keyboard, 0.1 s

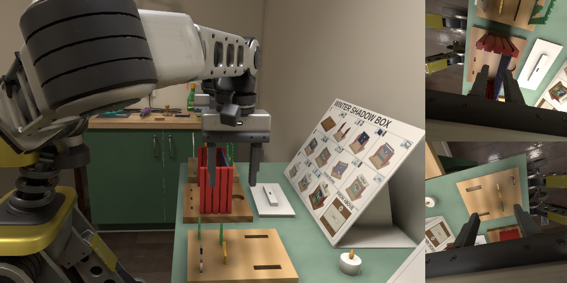R 40 220 511, 0 100 0, -100 0 -7, 60. L 10 233 821, 0 100 0, 100 0 7, 26. Base. Camera 409, 1 29 96, 100 -2 0

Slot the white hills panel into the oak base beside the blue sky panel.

R> x1 L> a10 f3 w21
